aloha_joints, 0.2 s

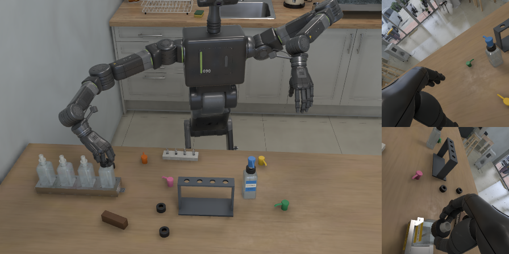R joints 78 63 -74 52 118 -78 -73, 506 -492 1026, 0 1 -100, 53 85 0, 32, tips 15 21 124, 24 69 125, 6 67 126, -10 40 66, -21 39 60. L joints -15 124 28 125 91 -55 58, 407 275 1187, 0 0 -100, -100 0 0, 96, tips 15 12 123, 21 -106 124, 4 -106 125, -13 -107 122, -28 -104 102. Torso joints 372. Base. Camera 1713 -220 2014, -82 5 -57, 7 100 -2
[-0.268, 2.160, 0.487, 2.187, 1.581, -0.958, 1.011, 1.00, 0.015, 0.012, 0.123, 0.021, -0.106, 0.124, 0.004, -0.106, 0.125, -0.013, -0.107, 0.122, -0.028, -0.104, 0.102, 1.359, 1.108, -1.299, 0.915, 2.065, -1.369, -1.280, 0.34, 0.015, 0.021, 0.124, 0.024, 0.069, 0.125, 0.006, 0.067, 0.126, -0.010, 0.040, 0.066, -0.021, 0.039, 0.060, 0.372, 0.000, 0.000, 0.000]

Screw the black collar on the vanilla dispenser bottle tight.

[-0.267, 2.160, 0.487, 2.188, 1.581, -0.959, 1.011, 1.00, 0.015, 0.012, 0.123, 0.021, -0.106, 0.124, 0.004, -0.106, 0.125, -0.013, -0.107, 0.122, -0.028, -0.104, 0.102, 1.326, 1.236, -1.315, 1.169, 1.959, -1.106, -0.856, 0.16, 0.016, 0.035, 0.122, 0.023, 0.061, 0.124, 0.006, 0.064, 0.125, -0.010, 0.040, 0.064, -0.021, 0.040, 0.058, 0.372, 0.000, 0.000, 0.000]
